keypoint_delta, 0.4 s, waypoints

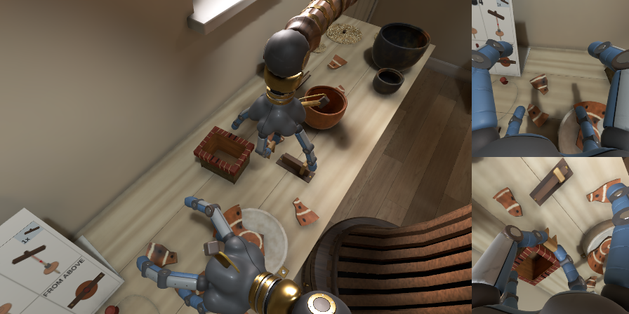R 89 567 415, 0 100 0, -58 0 -81, 21, tips 0 -20 177, 122 0 173, 0 21 177, -122 0 174. L -105 532 132, -75 47 47, 9 -62 78, 170, tips 0 95 179, 95 0 179, 0 -95 179, -95 0 179. Base. Camera 720, -1 83 55, 100 2 0

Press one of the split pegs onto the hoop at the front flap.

R432480466491499488510499510t500526482i495500503m500461470r506500503 L501500499500496504499502497t500500500i500500500m500500500r500500500 B500500500
